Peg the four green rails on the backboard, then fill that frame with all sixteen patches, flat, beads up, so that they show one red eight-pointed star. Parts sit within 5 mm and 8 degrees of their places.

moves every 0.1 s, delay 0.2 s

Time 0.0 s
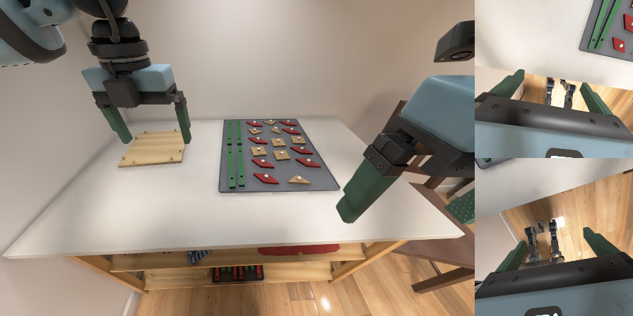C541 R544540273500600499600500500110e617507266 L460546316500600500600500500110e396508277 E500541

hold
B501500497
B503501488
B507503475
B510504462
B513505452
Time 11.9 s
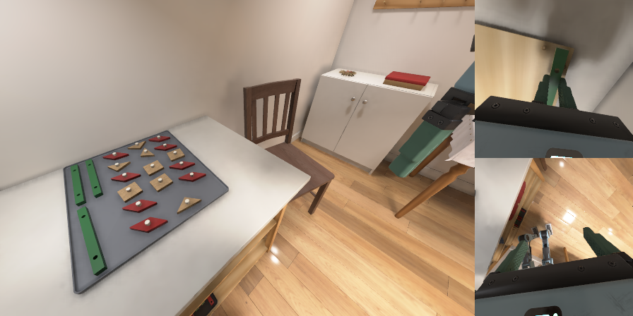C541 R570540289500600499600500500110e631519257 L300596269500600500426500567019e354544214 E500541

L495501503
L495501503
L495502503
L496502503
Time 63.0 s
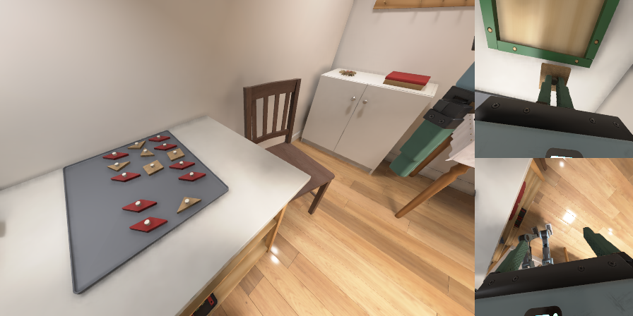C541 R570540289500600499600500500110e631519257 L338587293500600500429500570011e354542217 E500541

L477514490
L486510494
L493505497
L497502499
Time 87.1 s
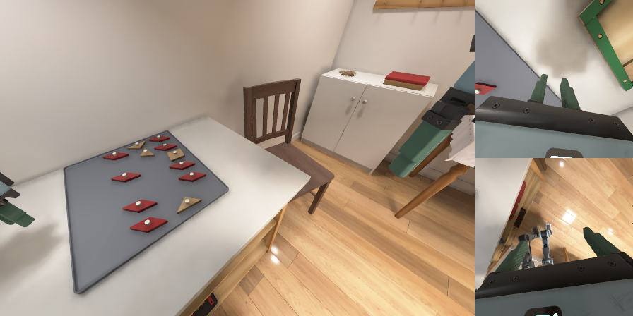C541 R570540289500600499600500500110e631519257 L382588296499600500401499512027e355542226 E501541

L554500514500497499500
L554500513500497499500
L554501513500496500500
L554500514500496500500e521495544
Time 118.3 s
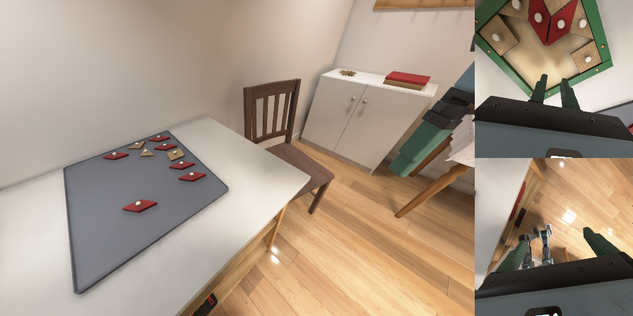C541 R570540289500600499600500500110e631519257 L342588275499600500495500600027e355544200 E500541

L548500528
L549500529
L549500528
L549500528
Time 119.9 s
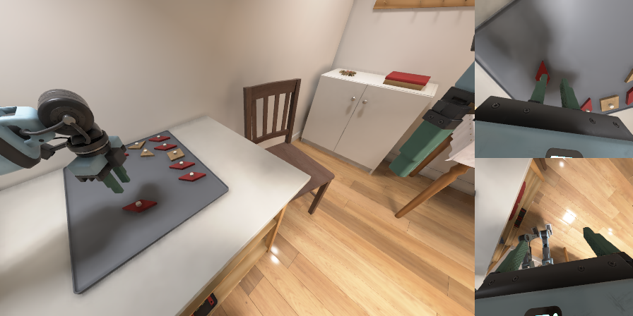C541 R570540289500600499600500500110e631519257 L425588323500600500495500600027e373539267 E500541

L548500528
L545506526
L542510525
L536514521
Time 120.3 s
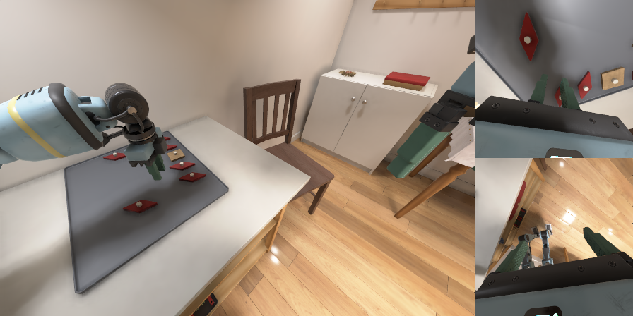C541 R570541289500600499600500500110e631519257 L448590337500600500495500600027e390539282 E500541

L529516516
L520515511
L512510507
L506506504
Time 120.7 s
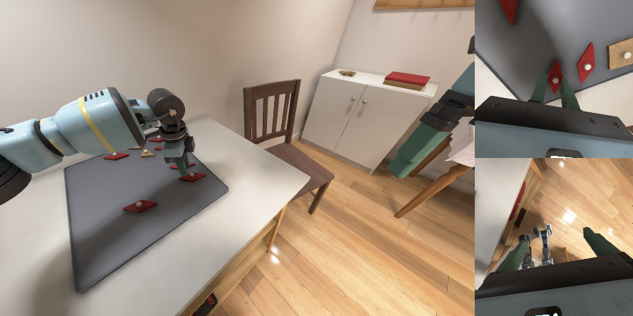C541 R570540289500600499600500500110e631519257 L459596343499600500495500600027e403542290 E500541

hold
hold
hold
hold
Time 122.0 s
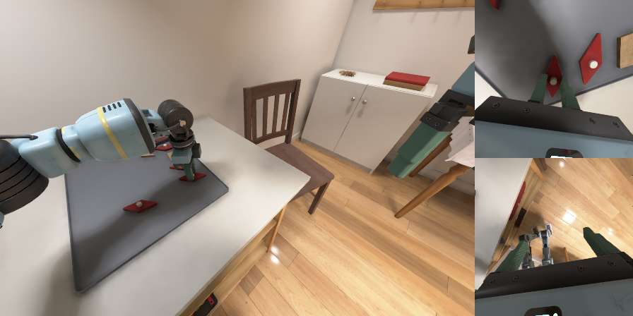C541 R570540289500600499600500500110e631519257 L460602344500600500495500600027e405545290 E500541

hold
hold
hold
hold
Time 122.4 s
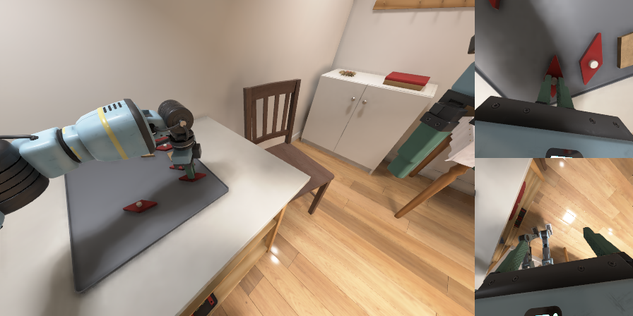C541 R570540289500600499600500500110e631519257 L460602344500600500495500600011e405545290 E500541

hold
L500496499
L498490498
L492480495500498500500
L484472490500496500500
L472471482500494500500e471482485
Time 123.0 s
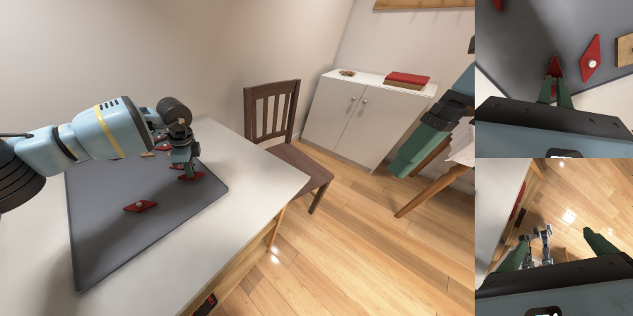C541 R570541289500600499600500500110e631519257 L458596342500600500493499600011e403543290 E500541

L462477475499493500500e462486478
L456486471499491500500
L454494470499491500500
L454499470499491500500
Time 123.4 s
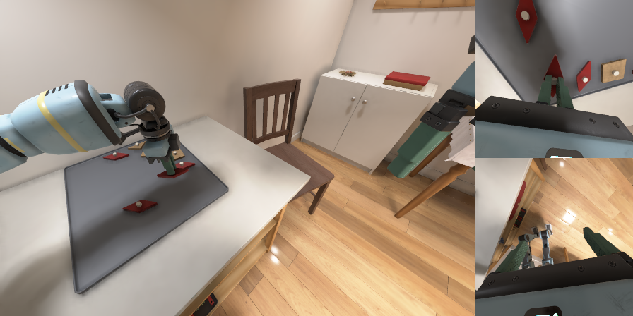C541 R570540289500600499600500500110e631519257 L442587332500600500482500598011e388538281 E500541

L453501470500490500500
L454501470500490500500
L454500470499490500500
L454500470499491500500
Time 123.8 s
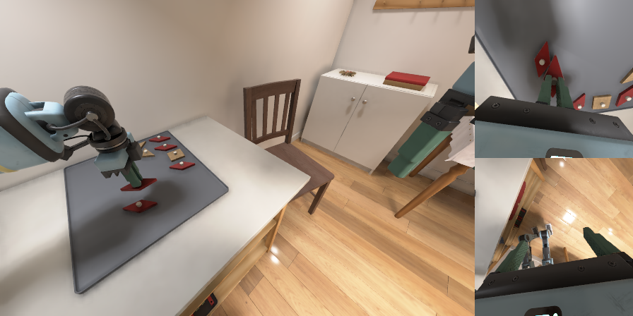C541 R570540289500600499600500500110e631519257 L424587320500600501469499595011e371539264 E500541

L454500470500491500500
L453500469500490500500
L454500470499490500500
L454500470499491501500
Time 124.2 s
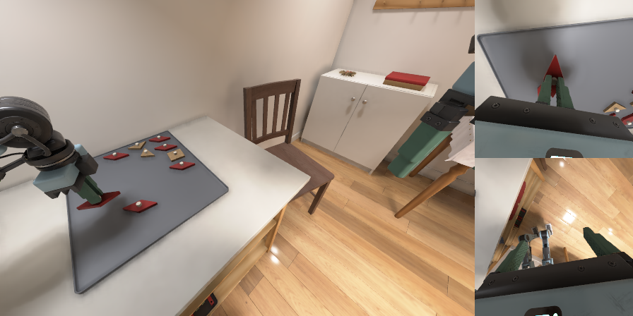C541 R570540289500600499600500500110e631519257 L402587305500600500454500589011e360541244 E500541

L454500470500491501500
L454500470500491500500
L454500470500490500500
L454500470499490500500e497505457
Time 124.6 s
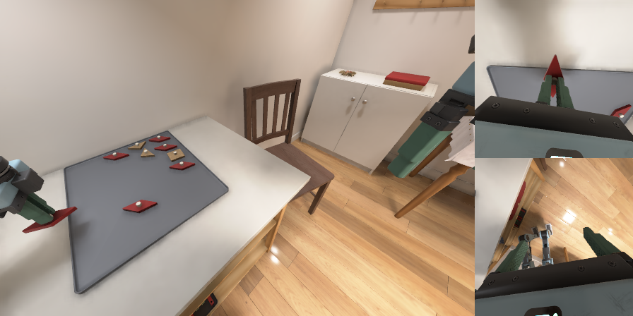C541 R570540289500600499600500500110e631519257 L382587292500600500443500582011e354542223 E500541

Re499502502 L453500470499491500500e500507459
L453500470500491500500e502507462
L454500471500490501500
L454501470500490501500
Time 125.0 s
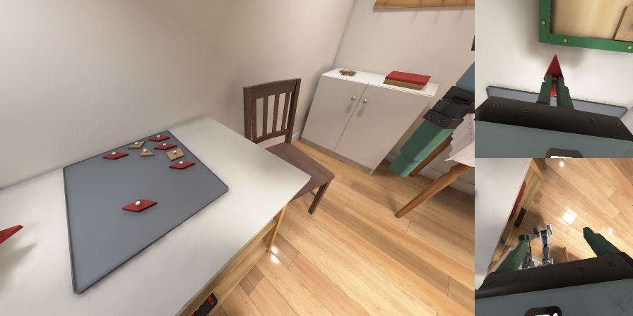C541 R570540289500600499600500500110e631519257 L362587278500600500431500573011e354544205 E500541

L454500470500491500500
L454500470500491500500e505504477
L454500470500490501500e505505481
L456502472500491501500
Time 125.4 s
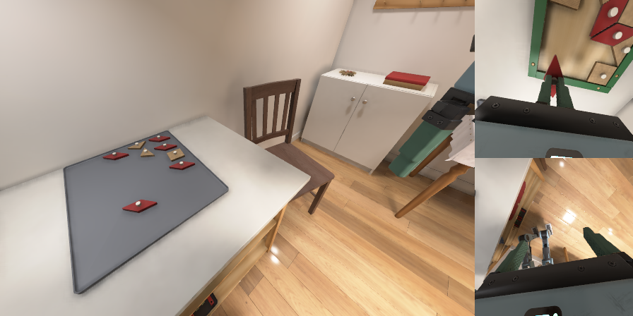C541 R570540289500600499600500500110e631519257 L342587265500600500422500562011e357545192 E500541

L459506473499492500500
L465510477499493500500
L472513482500494501500
L480513488500496501500e502503495
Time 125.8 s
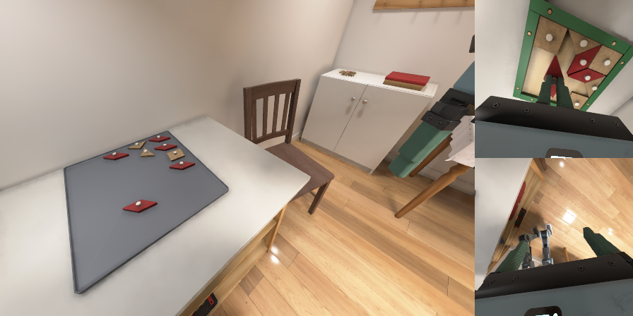C541 R570540289500600499600500500110e631519257 L326590254500600499415501553011e359545186 E500541

L488509493500497500500e501504498
L494505497
L498502499
hold
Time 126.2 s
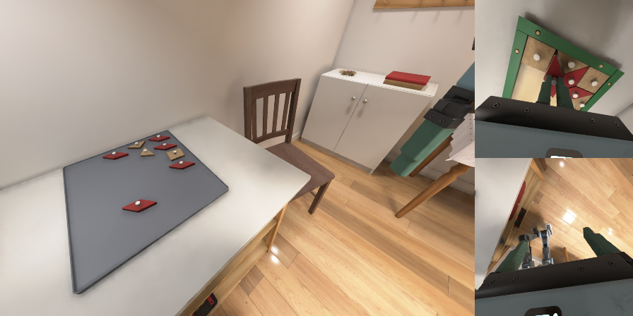C541 R570539289500600499600500500110e630519257 L321593251500600499413501550011e359546185 E500541

L500500500
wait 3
L500502500
L500504500
L500505500
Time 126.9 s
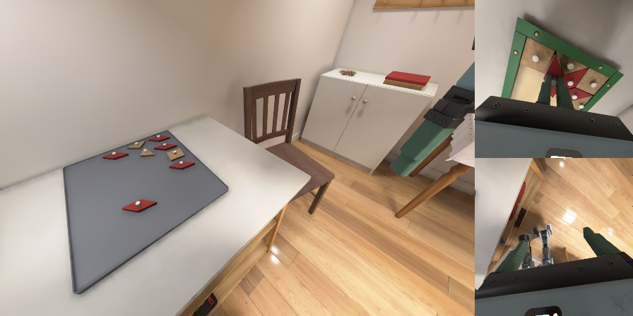C541 R570539289500600499600500500110e630519257 L321593251500600499413501550011e359546185 E500541

L500505500
L500506500
L500506500
L500506500
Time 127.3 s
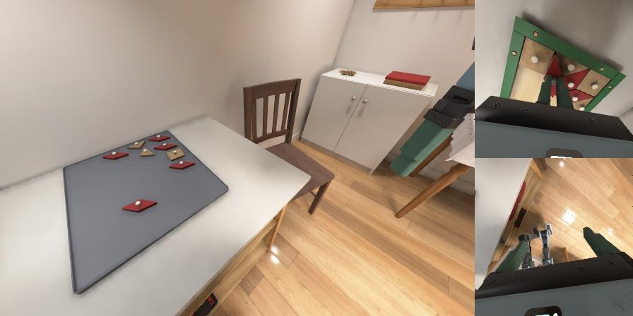C541 R570539289500600499600500500110e630519257 L321596251500600499413501550011e359546185 E500541

L500505500
L499505498
L499504498
hold
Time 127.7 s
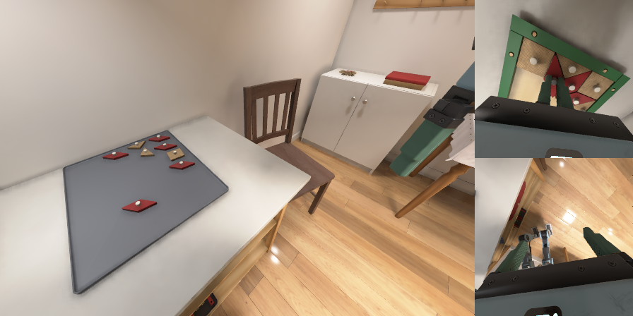C541 R570539289500600499600500500110e630519257 L321598251500600499413501550011e359546185 E500541

L500501500500499501500
hold
L500501500500500500500
hold
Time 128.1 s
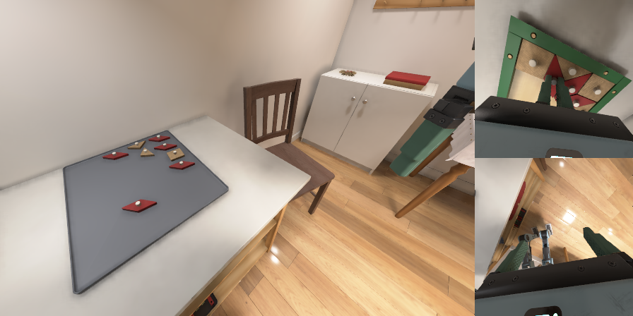C541 R570539289500600499600500500110e630519257 L321599251499600499413500549011e359546184 E500541

hold
L500501500500500500516
hold
hold
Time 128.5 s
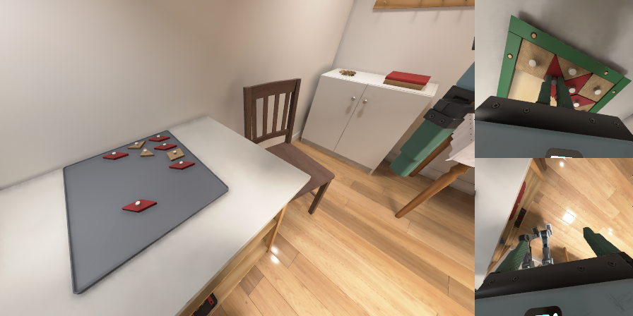C541 R570539289500600499600500500110e630519257 L321599251500600499413500549020e359546184 E500541

hold
L500497500
L500494500
L504486503
L511476508e498501505
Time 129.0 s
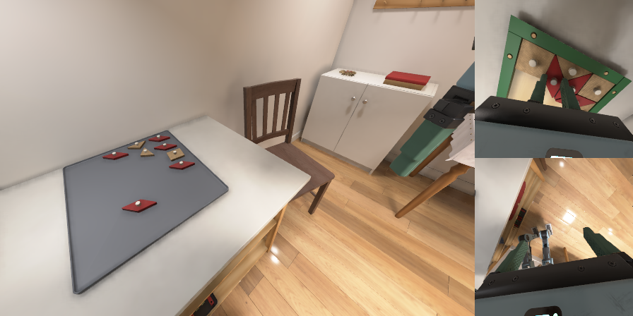C541 R570539289500600499600500500110e630519257 L321598251500600499413500549027e359546184 E500541

L521475517
L531481526
L538490532
L541496534
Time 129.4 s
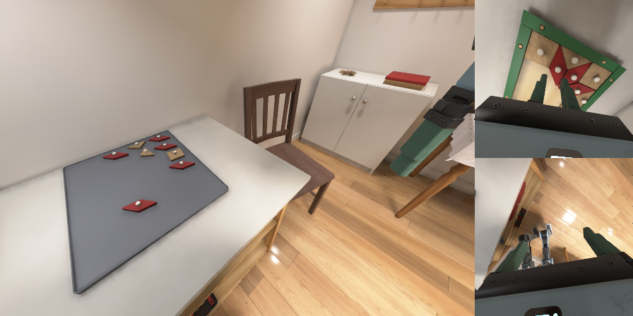C541 R570540289500600499600500500110e630519257 L329588258499600500413500549027e358545187 E500541

L542499535e493500524
L542500535e494501528
L542500535
L543501534
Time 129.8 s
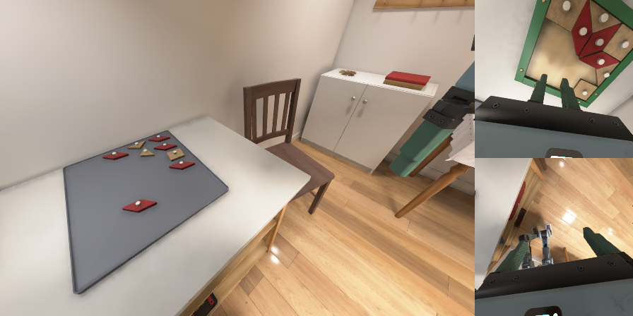C541 R570540289500600499600500500110e631519257 L345588271499600500413500549027e355545198 E500541

L543500535
L542500535
L542500535
L543500536
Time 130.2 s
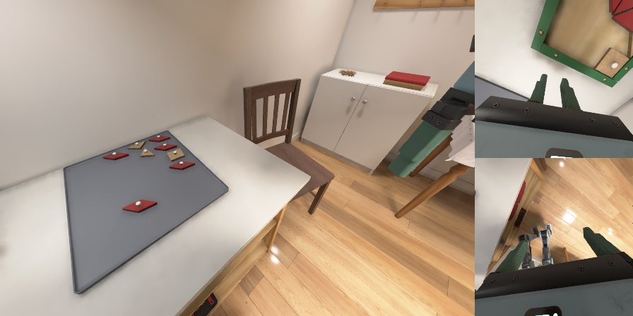C541 R570540289500600499600500500110e631519257 L365588288499600499413499549027e354543213 E500541

L543500535
L542500535
L542500535
L542500535e514495546
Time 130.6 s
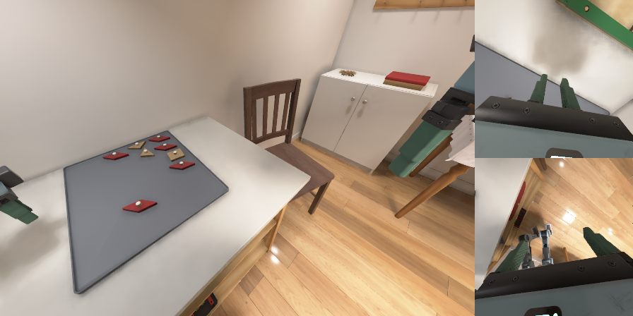C541 R570540289500600499600500500110e631519257 L383588303499600500413500549027e356542232 E500541

L542500535e518494546
L542499536e521494545
L542500535
L542500535
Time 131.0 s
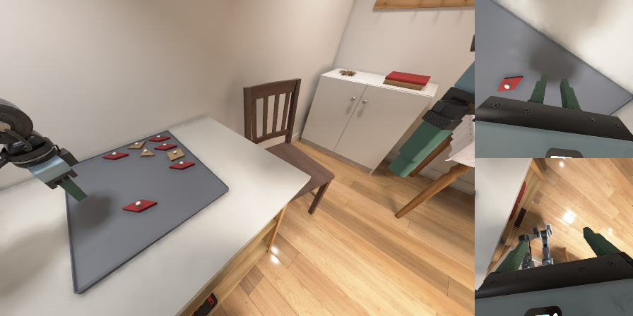C541 R570540289500600499600500500110e631519257 L399588317499600500413500549027e364540252 E500541

L542500534
L542500534
L542500535
L542500535e540496536
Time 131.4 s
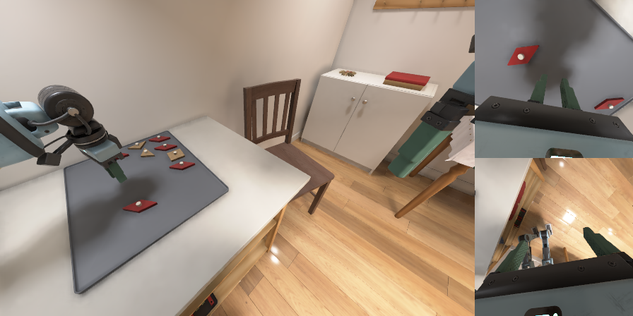C541 R570540289500600499600500500110e631519257 L419588334499600500413500549027e377539271 E500541

L541503534e541496532
L539507532
L534512528
L528516524
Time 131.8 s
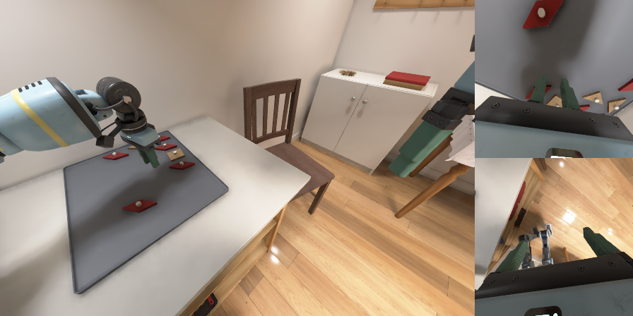C541 R570540289500600499600500500110e630519257 L437589348499600500413500549027e394538285 E500541

L521516518
L514512512
L508508506
L503504503
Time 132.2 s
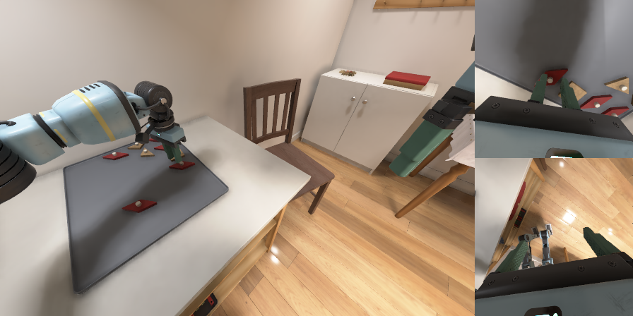C541 R570540289500600499600500500110e630519257 L446595356499600500413499549027e407541291 E501541

hold
hold
L500500500
hold
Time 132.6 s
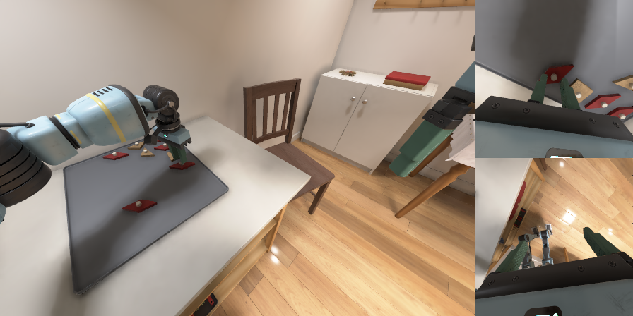C541 R570540289500600499600500500110e630519257 L447596357499600500413499549027e408541292 E500541

hold
L500503500
L499507500
L499510500
L500510500
L500507500
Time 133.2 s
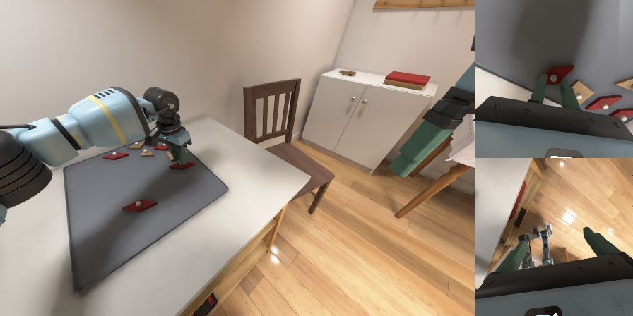C541 R570540289500600499600500500110e631519257 L447599357499600500413499549027e408543291 E500541

L500504500
hold
hold
L500500500500500500473
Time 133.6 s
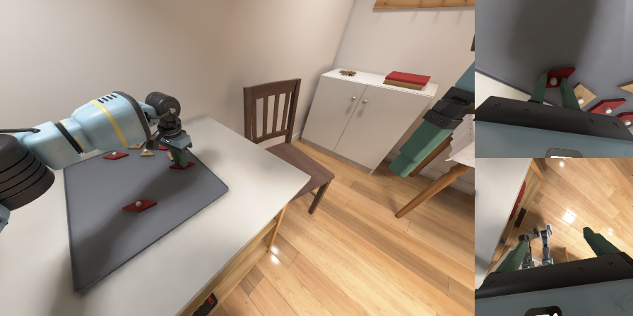C541 R570540289500600499600500500110e631519257 L447601357499600500413499549027e408544291 E500541

hold
hold
hold
hold
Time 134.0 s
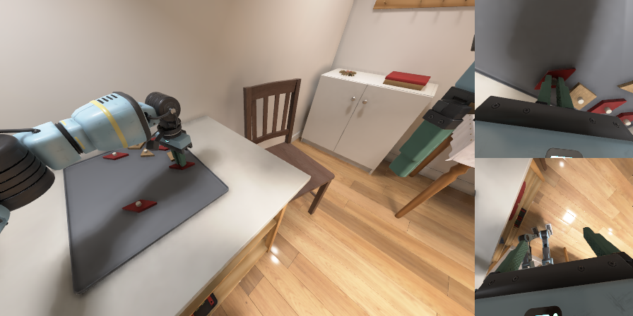C541 R570540289500600499600500500110e631519257 L447601357499600500413499549011e408544291 E500541

hold
L500496500
L499490499
L493480495500502500500
L484472490500505500500
L472471483500508500500
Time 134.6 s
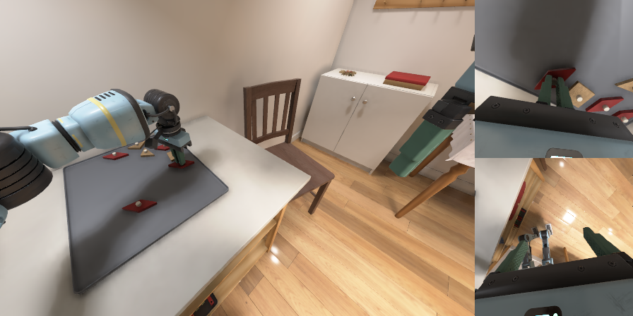C541 R570540289500600499600500500110e630519257 L446597356499600500413499550011e406542291 E500541

L463476476500511500500
L457486472500513500500
L455495471499514500500
L454500471499514500500
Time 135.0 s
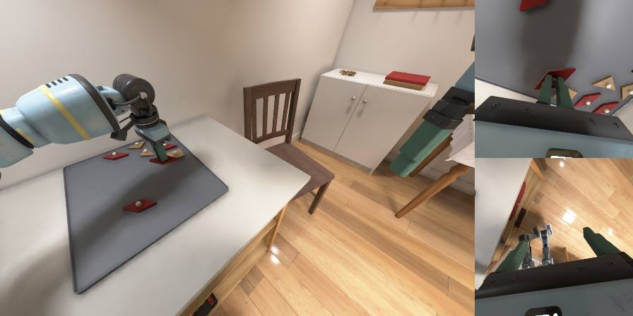C541 R570540289500600499600500500110e631519257 L431587347499600501422499563011e390538282 E500541

L454500471499514500500
L454500471499514500500e466500465
L455500471499514500500e469498463
L454500471500513500500
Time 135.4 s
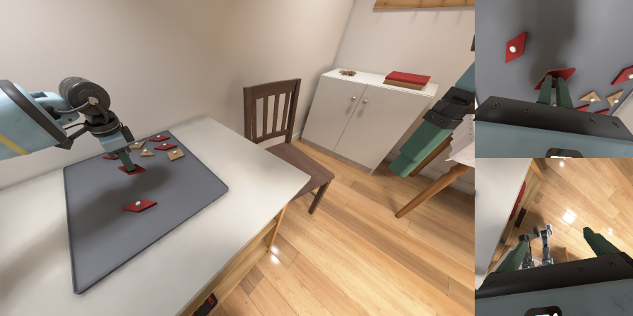C541 R570540289500600499600500500110e631519257 L409586333499600500439500579011e374538268 E501541

L454500471500513500500
L454501471499514500500
L454500472499514500500
L454500472500514500500
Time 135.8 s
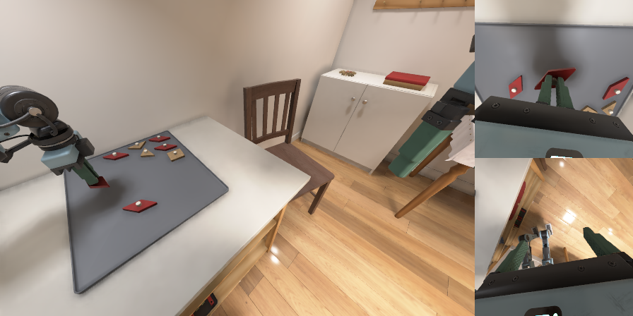C541 R570540289500600499600500500110e631519257 L392587322500600500454500589011e363540251 E501541

L454500471500514500500
L454500471500514500500
L454500471500514501500
L454500471500514501500
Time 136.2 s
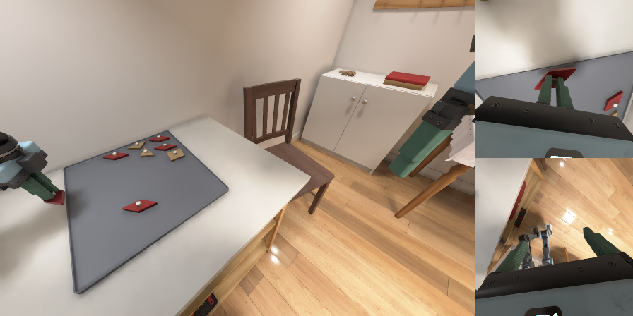C541 R570540289500600499600500500110e631519257 L372587309500600500474500597011e357541234 E500541

L454500471500514500500
L454500471500514500500
L454500471499514500500
L454500471499514501500
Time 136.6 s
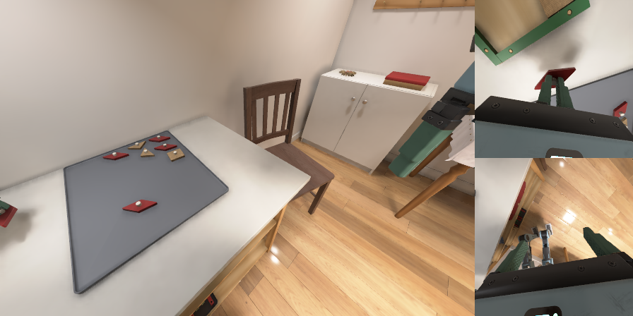C541 R570540289500600499600500500110e631519257 L350587295500600500497500600011e354542220 E500541

L455501472500513501500e499503479
L458503473500513500500e499504482
L461506475500512500500e499503486
L466510479500510500500e499502488
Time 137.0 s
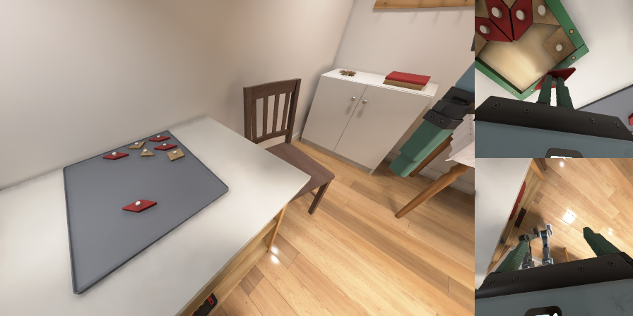C541 R570539289500600499600500500110e630519257 L331587282500600499516501599011e354543210 E500541

L472513483500509501500
L481512489500506501500
L489509493500504500500
L495505497
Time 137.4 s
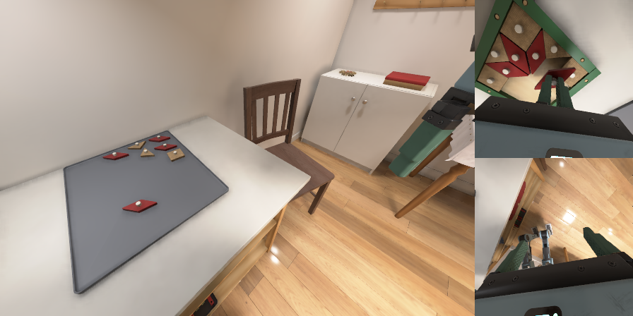C541 R570540289500600499600500500110e631519257 L321592276500600499527501596011e354544207 E500541

L498502499
L499501500
hold
hold
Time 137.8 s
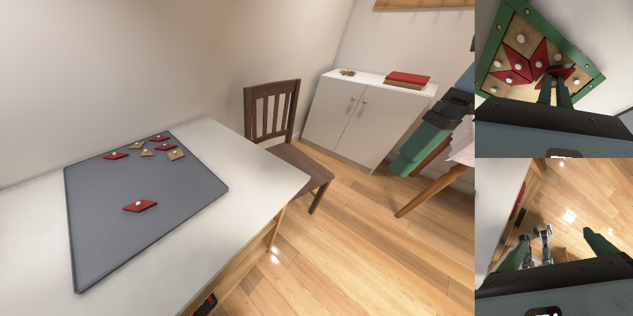C541 R570540289500600499600500500110e631519257 L320594275500600499528500596011e354544207 E500541

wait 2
L500501500
L500503500
L500505500
L500506500
L500506499
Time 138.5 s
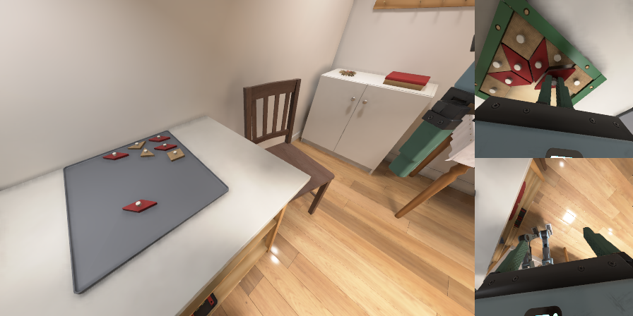C541 R570540289500600499600500500110e631519257 L320595275500600500528500596011e354544207 E500541

L500506500
L500506500
L500505501
L499505502
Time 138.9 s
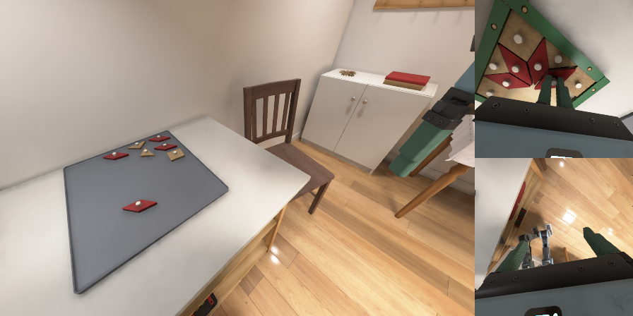C541 R570540289500600499600500500110e631519257 L320597275500600499528501596011e354544207 E500541

L499504502
L500503501
hold
hold
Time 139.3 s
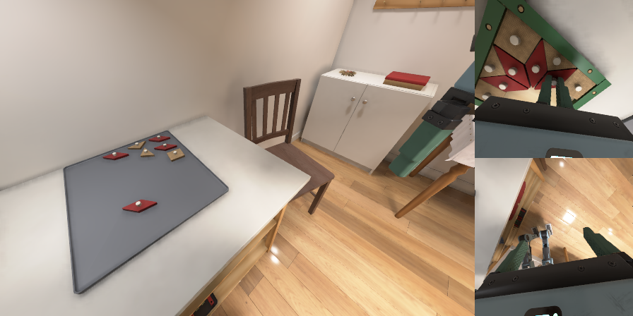C541 R570540289500600499600500500110e631519257 L320599276500600500528500596011e354544207 E500541

L500501500500500500516
hold
hold
hold
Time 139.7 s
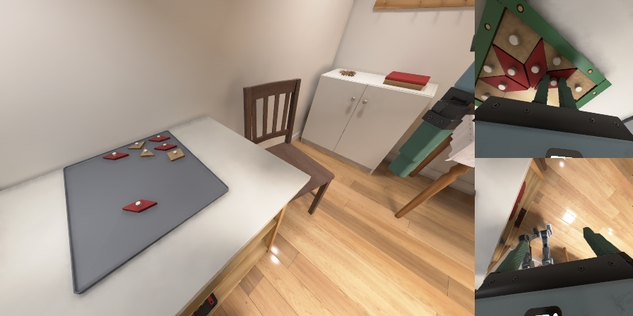C541 R570540289500600499600500500110e631519257 L320599276500600500528500596027e354544207 E500541

L500499500
L500496500
L500492500
L500483500
L500474500
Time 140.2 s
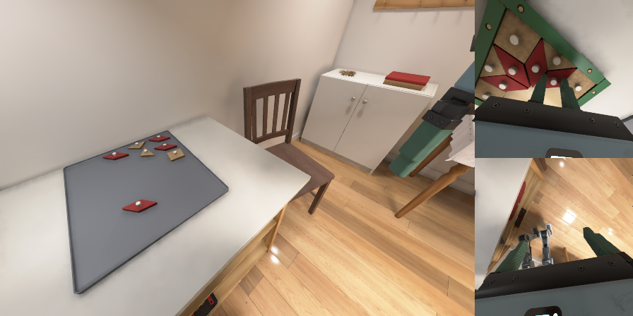C541 R570540289500600499600500500110e631519257 L320598276500600499528501596027e354544207 E500541

L500473500
L500478500
L500487500
hold
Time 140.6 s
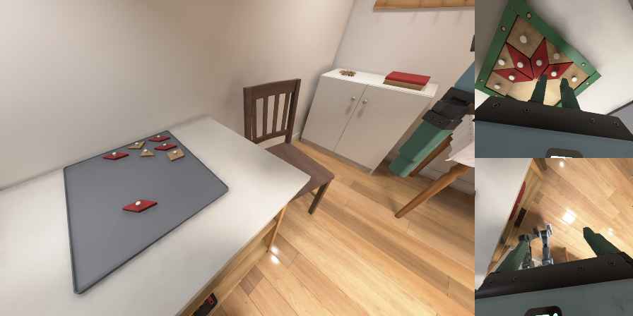C541 R570540289500600499600500500110e631519257 L320586276500600500528500596027e354543208 E500541

hold
L500500500
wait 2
B502499498
B507494492
B515487483
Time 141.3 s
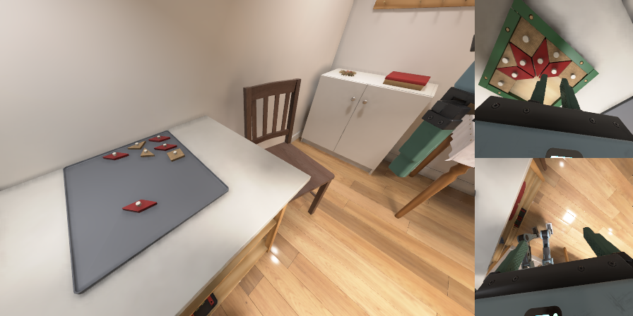C541 R570540289500600499600500500110e631519257 L320586276500600500528500596027e354543208 E501541

B524479474
B531473467
B536468462
B538466458
